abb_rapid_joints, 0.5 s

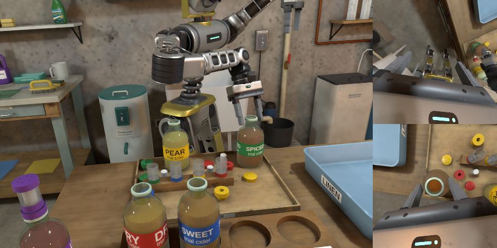R joints 83 56 -92 135 -121 95 110, 373 -221 170, 34 -20 -92, -52 -86 0, 64. L joints 136 34 -104 98 -51 97 -118, 383 128 427, 0 0 -100, 0 -100 0, 110. Torso joints 471. Base. Camera 717 -1050 529, -55 74 -38, 82 57 -5
T_ROB_R: MoveAbsJ [82.8,56.1,-92.5,135.4,-120.6,95.0,110.5], vmax, fine, tool0;
T_ROB_R: g_MoveTo 64.2;
T_ROB_L: MoveAbsJ [135.6,33.6,-104.3,97.6,-51.4,97.5,-118.2], vmax, fine, tool0;
T_ROB_L: g_MoveTo 110.0;
Set_torso [470.9];
Set_base [0.0,0.0,0.0];

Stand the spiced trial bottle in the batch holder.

T_ROB_R: MoveAbsJ [84.1,56.3,-92.8,135.5,-119.5,95.0,110.4], vmax, fine, tool0;
T_ROB_R: g_MoveTo 25.2;
T_ROB_L: MoveAbsJ [135.7,33.6,-104.3,97.7,-51.4,97.5,-118.1], vmax, fine, tool0;
Set_base [-0.2,0.0,0.0];
